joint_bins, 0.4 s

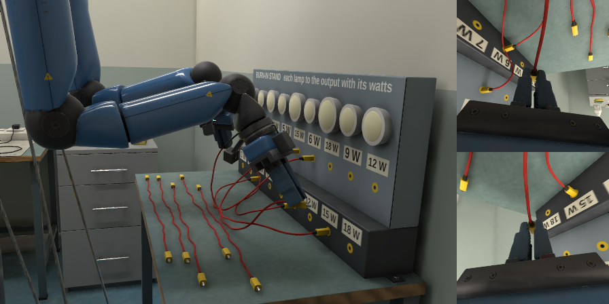R joints -4 -3 108 -27 -81 48, 508 -285 127, 42 -42 -81, 71 71 0, 11. L joints -29 4 104 -36 -100 72, 488 140 149, 36 47 -81, -79 61 0, 11. Torso joints 781. Base. Camera 186 -963 361, 27 94 -20, 96 -27 3

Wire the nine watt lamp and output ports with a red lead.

136 117 159 156 130 70 0 105 121 135 135 148 99 0 128 128 128 128
